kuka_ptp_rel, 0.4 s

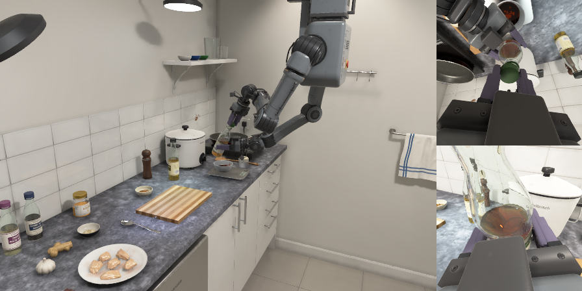R joints 3 3 -37 64 20 21 -3, 550 -29 178, 95 31 -4, 31 -92 26, 68. L joints 24 6 -64 103 65 -92 150, 466 -20 309, 47 -9 -88, 47 87 16, 31. Torso joints 771. Base. Camera -234 1686 708, 40 -87 -28, -91 -42 1

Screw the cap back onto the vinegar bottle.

R: GRIP(57.8)
L: PTP_REL {A1 -0.47, A2 -0.13, A3 0.85, A4 -0.04, A5 -0.19, A6 0.31, A7 -0.69}
L: GRIP(0.0)
